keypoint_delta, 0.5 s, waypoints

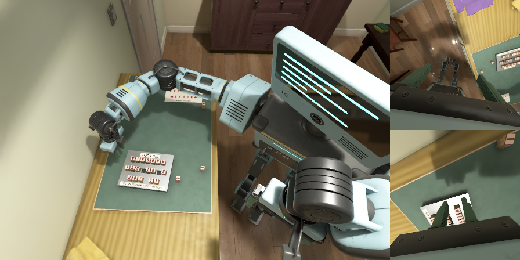R -331 850 440, 0 100 -1, 21 1 98, 31. L 174 503 92, 0 100 0, -79 0 61, 110. Base. Camera 949, 0 84 54, 100 0 0

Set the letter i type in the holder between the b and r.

R500500500501500500501500500 L500500500 B494448453
